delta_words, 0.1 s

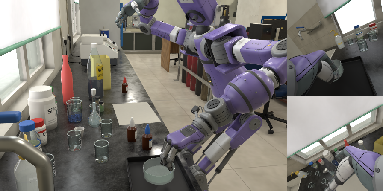R -73 36 1260, -4 57 -82, -91 32 26, 96, tips 15 -12 123, 21 106 124, 4 106 125, -13 107 122. L 79 443 677, -34 94 -2, 79 30 54, 0, tips 18 -40 124, 21 -54 126, 5 -48 122, -13 -51 122. Camera 1302, 1 32 95, 100 -2 0

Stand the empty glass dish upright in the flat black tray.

R right 0 L right 3 down 24 near 2 tipaway 1 ccw 1 tipleft 1t503463479i497527486m500505497r501507497
